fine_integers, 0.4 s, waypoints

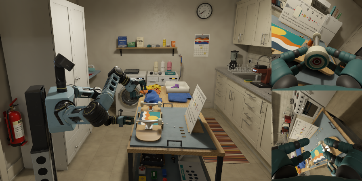R 541 -229 391, 79 0 -61, -57 -36 -74, 30, tips 19 -23 109, 19 23 109, -19 23 109, -19 -23 109. L 552 14 107, 92 -38 0, -34 -82 47, 36, tips 19 26 111, 19 -26 111, -19 -25 111, -19 26 112. Base. Camera 153 -1351 738, 28 92 -26, 96 -29 -1
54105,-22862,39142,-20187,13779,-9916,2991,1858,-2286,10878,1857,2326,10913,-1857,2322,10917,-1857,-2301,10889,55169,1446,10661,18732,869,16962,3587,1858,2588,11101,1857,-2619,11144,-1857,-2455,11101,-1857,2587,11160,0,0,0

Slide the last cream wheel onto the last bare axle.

54093,-22845,39152,-20182,13776,-9915,3031,1858,-2278,10836,1857,2318,10922,-1857,2348,10983,-1857,-2326,10901,55890,1083,10734,18821,910,16944,2123,1859,1837,10830,1857,-1165,10294,-1857,-1297,10546,-1857,1258,10499,0,-13,-1
